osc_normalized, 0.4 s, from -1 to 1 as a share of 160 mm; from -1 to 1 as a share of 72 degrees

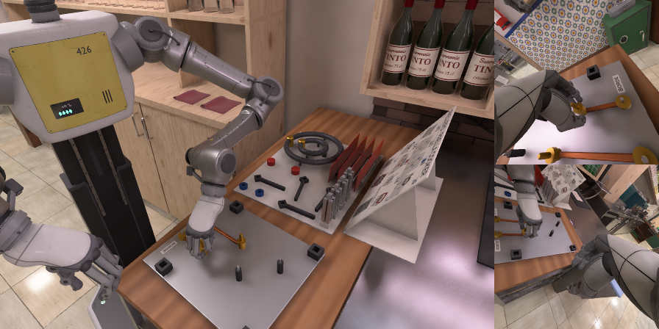R 564 -175 221, 0 -1 -100, 64 77 0, 38, tips 14 24 134, 25 78 135, 6 78 135, -11 78 131. L 492 79 42, -1 1 -100, -46 89 1, 28, tips 15 -28 134, 26 -73 136, 7 -73 135, -11 -43 71. Base. Camera 990 -165 676, -63 52 -58, 66 75 -5

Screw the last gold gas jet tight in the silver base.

[0.001, -0.002, -0.001, 0.000, 0.000, 0.000, 0.26, 0.000, 0.000, 0.000, 0.000, 0.000, 0.000, 0.000, 0.000, 0.000, 0.000, 0.000, 0.000, 0.004, 0.000, 0.001, 0.000, -0.002, 0.601, 0.46, 0.000, 0.000, 0.000, 0.000, 0.000, 0.000, 0.000, 0.000, 0.000, 0.000, 0.000, 0.000, 0.000, 0.000, 0.000]
